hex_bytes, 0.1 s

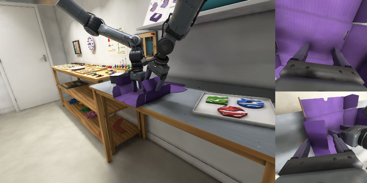R 58 194 705, -30 88 36, -57 -47 68, 76. L -13 268 821, 0 100 0, -65 0 76, 76. Base. Camera 1083, -3 31 95, 100 9 0

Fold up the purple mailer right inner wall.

8157457B48497FE8012FE800800800800800800307800800800
